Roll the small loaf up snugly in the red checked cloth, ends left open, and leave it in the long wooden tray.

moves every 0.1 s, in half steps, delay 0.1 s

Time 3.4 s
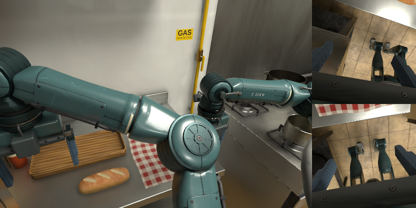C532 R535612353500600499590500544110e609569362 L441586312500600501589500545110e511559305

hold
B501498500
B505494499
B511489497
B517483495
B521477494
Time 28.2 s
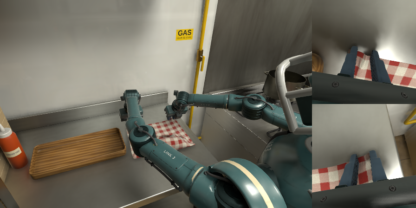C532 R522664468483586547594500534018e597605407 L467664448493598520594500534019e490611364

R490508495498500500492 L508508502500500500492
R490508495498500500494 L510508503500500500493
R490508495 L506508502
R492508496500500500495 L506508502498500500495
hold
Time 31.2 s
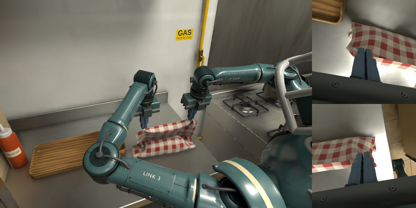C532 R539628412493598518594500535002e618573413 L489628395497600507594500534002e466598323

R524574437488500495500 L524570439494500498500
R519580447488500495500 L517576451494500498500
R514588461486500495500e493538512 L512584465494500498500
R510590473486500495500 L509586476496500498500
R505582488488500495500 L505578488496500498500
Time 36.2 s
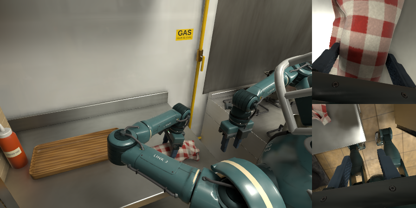C532 R572637382500600500594500535049e637572419 L513663400480598494473500596085e475602348

hold
hold
L500500500500500500497
hold
L500500500500500500497
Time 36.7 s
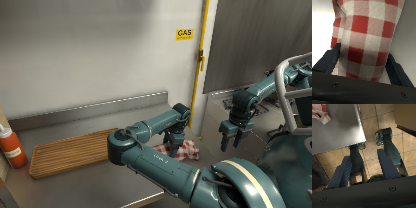C532 R572637382500600500594500535049e637572419 L513663400480598494473500596076e475602348

hold
L500500500500500500497
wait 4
L500492500
L498480500
L496460502
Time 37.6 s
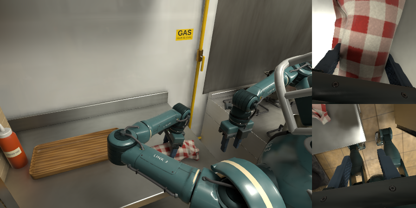C532 R572637382500600500594500535049e637572419 L513662400480598494473500596075e475601347

L492442502
L484424503
L474410502
L464412506502500500500
L454422507e495456478
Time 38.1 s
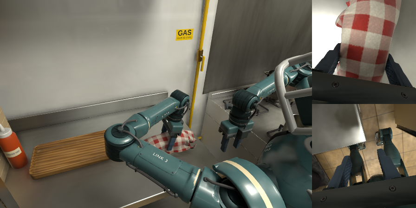C532 R572637382500600500594500535049e637572419 L508641401480598495473499596075e474593344

L433444510504498502500e492456467
L417468515508498504497e486478463
L403486516512496505500e482500461
L395496518512496505500e482510463
L393498518512496505500e486510469
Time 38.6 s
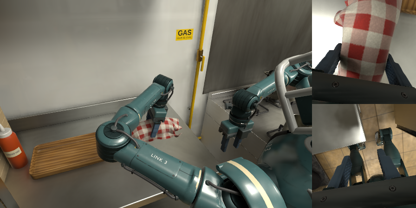C532 R572637382500600500594500535049e637572419 L485633405478597502470491595074e471588335

L395498518512496505500e488510471
L393498518512496505500e491508477
L393498520514496505500e493508482
L395496520514496507500
L395496518514496507500
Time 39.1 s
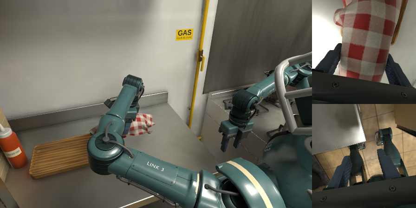C532 R572637382500600500594500535049e637572419 L456633411474596512467480592074e468590330

L395498518512498505500
L393500518512498505500
L399502518512496505500
L405506519512498505500
L415514517510498505500
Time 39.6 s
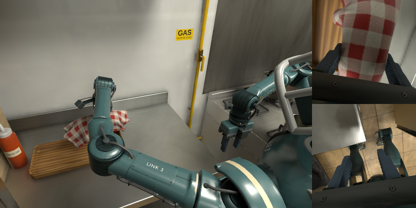C532 R572637382500600500594500535049e637572419 L428633415470593521466469589074e469593334

L427520516508500504500
L447518511506500502500
L469512508
L488506505
hold
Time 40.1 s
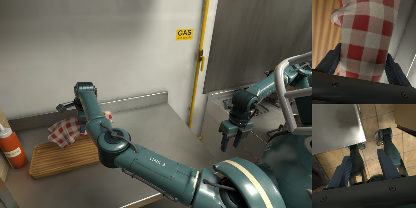C532 R572637382500600500594500535049e637572419 L415637417468592525466465587074e472595341

L500498502
hold
hold
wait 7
L498510500
L494524498
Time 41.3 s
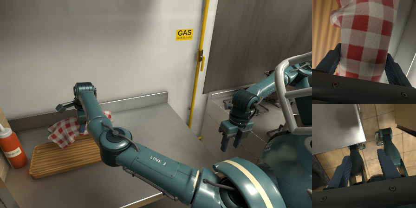C532 R572637382500600500594500535049e636572419 L415637418468591525466464587073e472596341

L491540489498500500500
L491550481496500498500
L500546472490500495500
L508540462484500495500
L515534457478500493500
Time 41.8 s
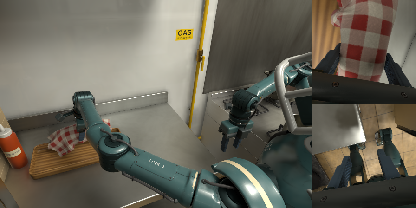C532 R572637382500600500594500535049e636572419 L413648413470593520465470589074e471600339

L519534453475500491500
L519534457473500488500
L516536461473500488500
L514532469478500491500
L509526476484500493497
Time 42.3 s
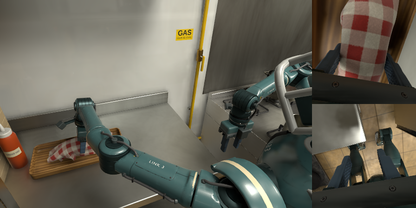C532 R572637382500600500594500534049e637572419 L418659401479598496464496593073e472602341

L505518486
L504510494
hold
L500502498
hold
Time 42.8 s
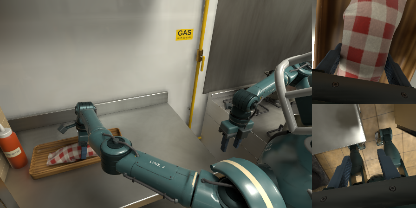C532 R572637382500600500594500535049e636572419 L419661399481598493464500593073e472603341

hold
L500502500500500500517
hold
hold
hold
L500498500
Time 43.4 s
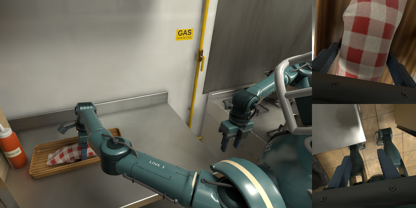C532 R572637382500600500594500535049e636572419 L419662399481598493464500593090e472604341

L502488500
L504472502
L508448502
L514432501
L525428489
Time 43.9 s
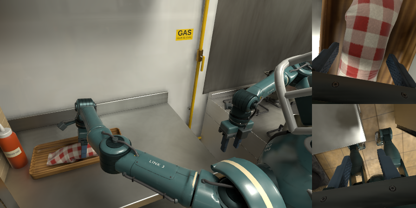C532 R572637382500600500594500535049e636572419 L421652399481598493464499593090e471599339

L534432474
L547444453
L560454437
L566460428
L568462426
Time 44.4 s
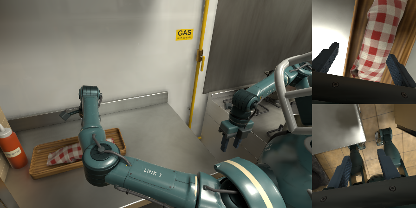C532 R572637382500600500594500535049e637572419 L434637386480598493464499593090e465594319

L568464428
L562468433
L545476450
L530484468
L515494485
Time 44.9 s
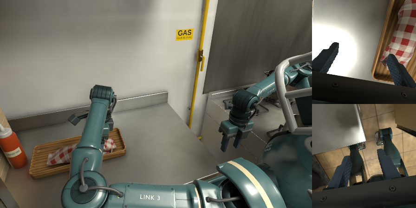C532 R572637382500600500594500534049e637572419 L448629372480598493464499593090e464595303

hold
hold
L500500500
hold
hold
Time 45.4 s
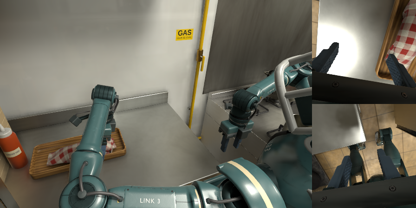C532 R572637382500600500594500535049e636572419 L449629370481598493464500593090e464596302

hold
hold
hold
hold
hold
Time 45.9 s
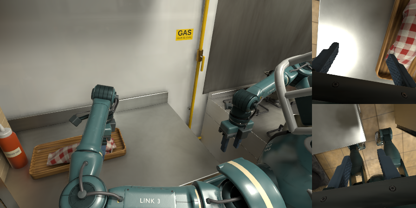C532 R572637382500600500594500535049e637572419 L449629370481598493464500593090e464596302

done
